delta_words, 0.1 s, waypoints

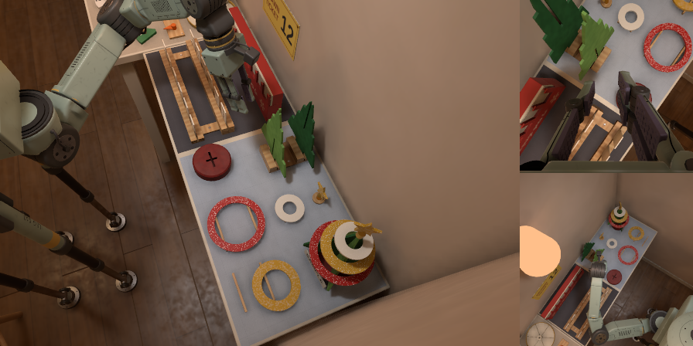R -11 626 512, 30 93 -23, -57 -2 -82, 30. Base. Camera 859, 4 89 45, 100 -4 0

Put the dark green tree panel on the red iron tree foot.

R right 132 down 5 away 44 tipnear 4 cw 30 tipright 5 B500500500
